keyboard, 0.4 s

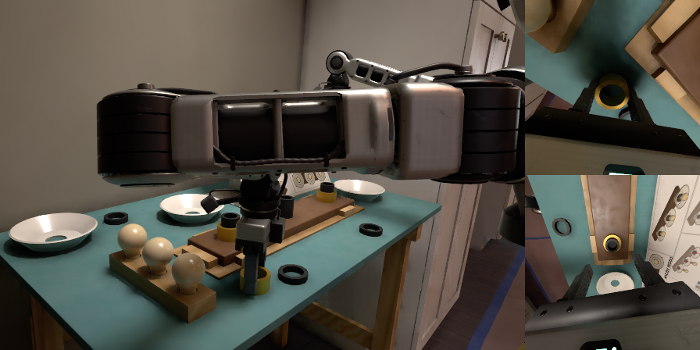R 199 171 1040, 0 100 0, -86 0 51, 74. L 6 348 613, 0 100 -1, 22 1 97, 53. Base. Camera 367, 1 25 97, 100 -6 0

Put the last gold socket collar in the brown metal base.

L> d2 r53 w10 x10
